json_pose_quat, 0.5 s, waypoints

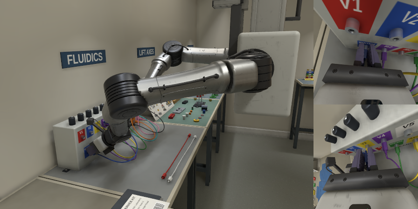R 612 138 179, 82 24 -52, 0 -91 -42, 13. L 638 235 71, 82 0 -57, 0 -100 0, 13. Base. Camera 52 976 494, 35 -90 -25, -93 -36 -2
{"right": {"position": [0.612, 0.138, 0.179], "rotation": [0.192, -0.866, 0.101, -0.450], "gripper": 0.013}, "left": {"position": [0.638, 0.235, 0.071], "rotation": [0.000, 0.887, 0.001, 0.462], "gripper": 0.013}, "base": [0.000, 0.000, 0.000]}

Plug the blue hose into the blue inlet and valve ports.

{"right": {"position": [0.611, 0.138, 0.179], "gripper": 0.000}, "left": {"rotation": [0.000, 0.887, 0.002, 0.461], "gripper": 0.028}}
